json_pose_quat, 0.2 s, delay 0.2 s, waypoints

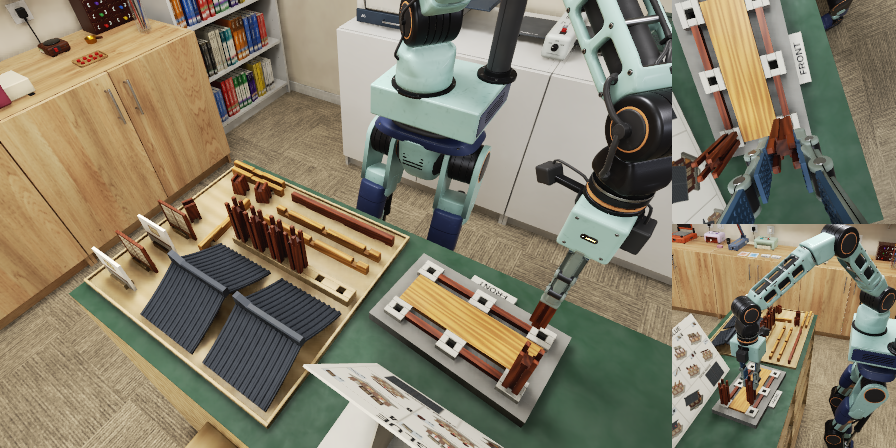R 417 423 171, 0 -2 -100, -100 10 0, 25. Base. Camera 877 382 691, -54 -43 -72, -58 81 -6
{"arm": {"position": [0.417, 0.423, 0.171], "rotation": [0.007, 0.672, -0.741, 0.004], "gripper": 0.025}, "base": [0.000, 0.000, 0.000]}

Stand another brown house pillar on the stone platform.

{"arm": {"position": [0.414, 0.438, 0.155], "rotation": [0.004, 0.674, -0.739, 0.003], "gripper": 0.014}, "base": [-0.001, 0.000, 0.000]}
